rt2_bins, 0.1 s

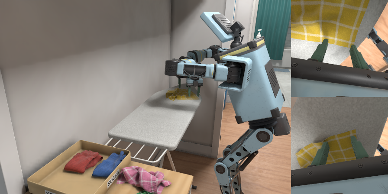R 521 -133 914, -1 1 -100, -71 -71 0, 54. L 357 35 912, 0 -1 -100, -82 -57 0, 55. Base. Camera -265 1605 1466, 53 -79 -33, -83 -55 -1

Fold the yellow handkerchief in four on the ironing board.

0 128 128 125 128 128 128 129 127 128 125 128 128 128 128 128 128 128
